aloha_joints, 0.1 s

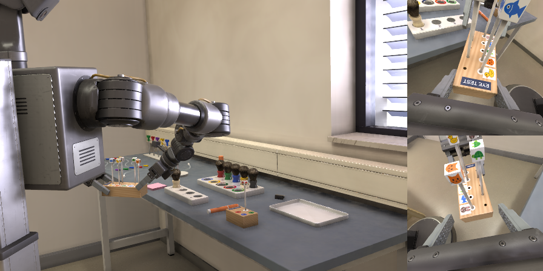R joints 77 26 -94 69 -40 28 -130, 629 -66 99, 1 76 -65, 100 -1 1, 92. L joints 65 23 -71 56 -58 25 -151, 630 76 74, 0 -82 -58, -100 -1 0, 70. Torso joints 690. Camera -829 -696 478, 96 26 -13, 25 -97 -5
[1.135, 0.399, -1.232, 0.986, -1.021, 0.437, -2.633, 0.63, 1.347, 0.449, -1.649, 1.199, -0.696, 0.489, -2.265, 0.84, 0.690]

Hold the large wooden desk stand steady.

[1.103, 0.425, -1.193, 1.050, -0.998, 0.389, -2.590, 0.55, 1.338, 0.536, -1.595, 1.334, -0.688, 0.392, -2.182, 0.47, 0.690]
